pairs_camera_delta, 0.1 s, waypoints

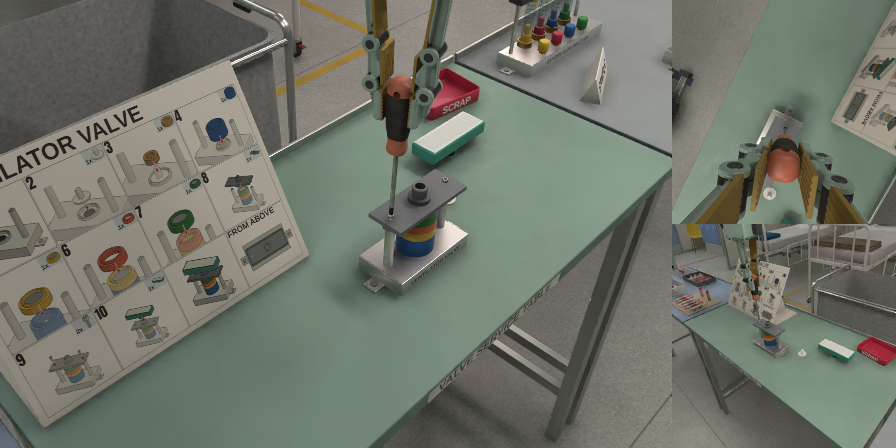R 76 -145 845, 0 75 66, -89 -29 34, 31. Camera 736, 0 -75 -66

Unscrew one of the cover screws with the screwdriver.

position x=-1 y=+1 z=+3 rotation rx=+0.0 ry=-16.6 rz=-14.4 grip=-31
